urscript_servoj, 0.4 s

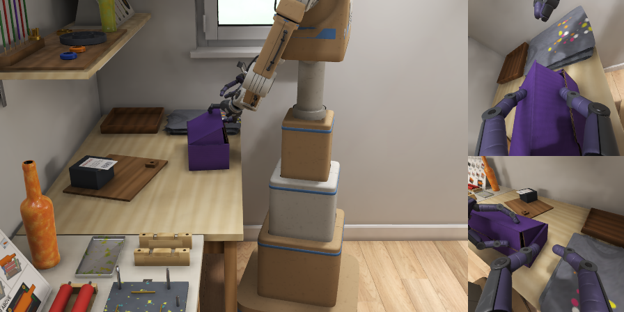R joints -3 38 -31 90 -19 3 115, 390 -197 196, 62 63 -46, 71 -71 -2, 20, tips 0 -19 146, 0 18 147. L joints 23 8 -87 67 20 -19 86, 377 -57 143, 61 -58 -54, -77 -28 -57, 53, tips 0 31 146, 0 -39 147. Torso joints 719. Base. Camera -189 1861 833, 23 -89 -40, -97 -25 -1
servoj([-0.0503, 0.6686, -0.5413, 1.5725, -0.3257, 0.0562, 2.0052]) # right
rq_move(214) # right
set_thumb([0.000, -0.019, 0.146]) # right
set_index([0.000, 0.018, 0.147]) # right
servoj([0.4002, 0.1351, -1.5155, 1.1699, 0.3414, -0.3375, 1.4961]) # left
rq_move(147) # left
set_thumb([0.000, 0.031, 0.146]) # left
set_index([0.000, -0.039, 0.147]) # left
set_torso([0.719])
set_base([0.000, 0.000, 0.0000])

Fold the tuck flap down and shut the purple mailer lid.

servoj([-0.0439, 0.6734, -0.5426, 1.5693, -0.3355, 0.0633, 2.0076]) # right
rq_move(213) # right
servoj([0.3709, 0.0903, -1.4967, 1.0585, 0.3025, -0.2664, 1.5419]) # left
rq_move(159) # left
set_thumb([0.000, 0.035, 0.146]) # left
set_index([0.000, -0.038, 0.147]) # left
set_base([0.000, 0.000, 0.0003])
